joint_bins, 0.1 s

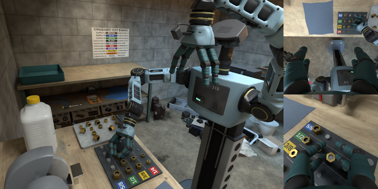R joints 83 43 -101 104 -131 39 -43, 581 -64 43, 59 41 -70, 57 -82 0, 21, tips 19 -19 131, 19 18 131, -19 18 131, -19 -18 131. L joints 156 15 -132 60 -30 111 -59, 443 158 452, 0 0 -100, 0 -100 0, 112, tips 19 66 131, 19 -66 131, -19 -66 131, -19 66 131. Torso joints 714. Base. Camera 819 489 581, -49 -78 -38, -86 52 5

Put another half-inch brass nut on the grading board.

132 130 129 131 133 131 126 79 128 128 128 128 128 128 128 130 127 128 127 128 128 128 128 128 128 128 128 255 128 128 128 128 128 128 128 128 128 128 128 128 128 128 128 128
